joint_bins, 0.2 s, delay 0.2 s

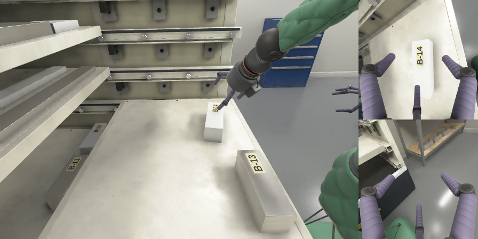R joints 8 7 42 121 125 46 -28, 461 -31 33, 60 69 -40, 80 -50 33, 102. L joints 55 -42 43 116 31 15 100, 300 508 123, 54 29 -79, 20 -96 -21, 102. Torso joints 40. Camera -311 659 402, 86 1 -52, 0 -100 -2

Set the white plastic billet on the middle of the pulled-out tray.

128 128 128 128 128 128 128 255 140 144 124 111 126 157 112 255 128
